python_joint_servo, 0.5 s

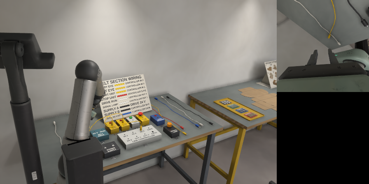R joints 53 19 21 116 26 75 0, 386 -108 188, -6 65 -75, -72 -56 -42, 36. Torso joints 515. Base. Camera -748 166 882, 79 -47 -39, -50 -87 3
arm.servo_j([0.928, 0.328, 0.367, 2.017, 0.453, 1.312, -0.004])
arm.gripper.move(0.036)
torso.move(0.515)
base.move(0.000, 0.000, 0.000)

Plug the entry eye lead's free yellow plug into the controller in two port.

arm.servo_j([0.758, 0.562, 0.337, 2.098, 0.432, 1.223, 0.435])
torso.move(0.514)
